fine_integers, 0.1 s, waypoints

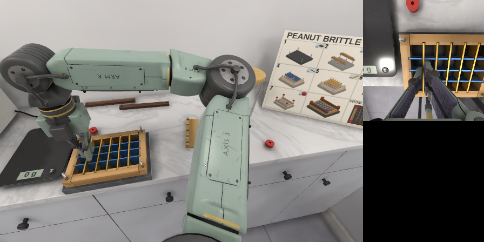R 484 317 65, 0 0 -100, 33 -94 0, 2. Base. Head 9 43. Camera 238 12 449, 73 11 -68, 15 -99 0
48441,31744,6456,30964,5306,-22,238,0,0,0,1491,7462

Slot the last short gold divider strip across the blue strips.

48446,31747,6472,30905,5334,-25,1638,7,12,-8,1459,7464
